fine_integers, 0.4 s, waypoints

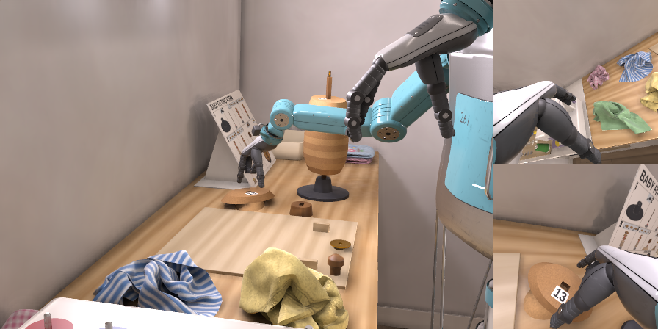R 458 -614 847, 10 18 -98, 43 -89 -12, 70, tips 15 -12 123, 15 103 125, 6 44 74. L 409 319 1169, 0 0 -100, -100 0 0, 96, tips 15 12 123, 21 -106 124, 4 -106 125. Base. Camera 685 982 1289, -13 -96 -24, -99 13 2
45845,-61355,84720,-29057,-6543,-2125,6994,1524,-1167,12318,1497,10272,12465,643,4382,7408,40908,31933,116868,22212,-22210,-21,9600,1516,1198,12310,2121,-10566,12424,409,-10620,12530,0,0,0

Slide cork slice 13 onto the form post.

45863,-61355,84706,-29057,-6543,-2128,9600,1461,-3211,11032,2054,12626,11033,349,10597,11314,40919,31907,116872,22213,-22210,-21,9600,1514,1197,12310,2122,-10566,12424,410,-10620,12530,10,-1,-1
